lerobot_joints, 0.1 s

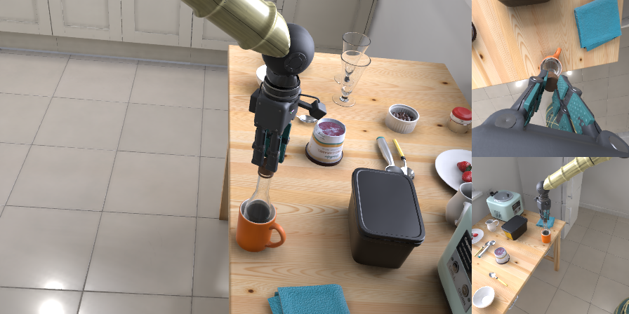R joints 137 34 -21 75 -10 -53 -139, 724 -749 249, 1 0 -100, -96 -29 -1, 21. Torso joints 703. Camera 72 -1197 906, 59 48 -65, 69 -71 10
{"j1.pos": 137.1, "j2.pos": 34.1, "j3.pos": -20.8, "j4.pos": 74.9, "j5.pos": -10.1, "j6.pos": -52.8, "j7.pos": -139.2, "grip.pos": 18, "t1.pos": 703.4}

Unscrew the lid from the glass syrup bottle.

{"j1.pos": 138.0, "j2.pos": 34.1, "j3.pos": -20.9, "j4.pos": 75.1, "j5.pos": -10.6, "j6.pos": -53.2, "j7.pos": -139.9, "grip.pos": 41, "t1.pos": 703.4}
